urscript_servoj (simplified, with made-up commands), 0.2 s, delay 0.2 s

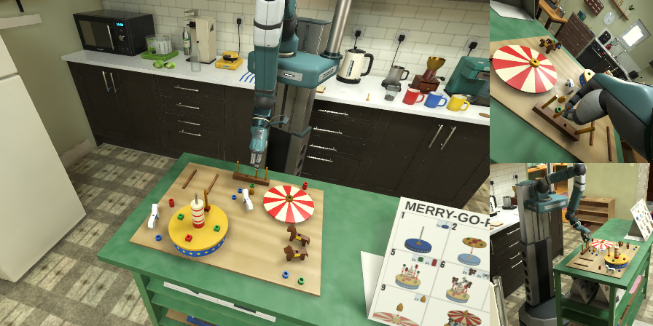R joints -21 60 140 -61 0, 387 143 986, 7 3 -100, 93 36 7, 0, tips 15 38 124, 16 55 125, 7 44 71. Torso joints 913. Base. Camera 1016 508 1543, -67 -44 -60, -58 81 5
servoj([-0.3705, 1.0535, 2.4349, -1.0654, 0.0036])
rq_move(255)
set_thumb([0.015, 0.038, 0.124])
set_index([0.016, 0.055, 0.125])
set_middle([0.007, 0.044, 0.071])
set_torso([0.913])
set_base([0.000, 0.000, 0.0000])

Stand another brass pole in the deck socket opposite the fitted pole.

servoj([-0.3562, 0.8094, 2.4934, -0.8801, 0.0059])
set_thumb([0.016, 0.048, 0.121])
set_index([0.017, 0.045, 0.122])
set_middle([0.007, 0.044, 0.068])
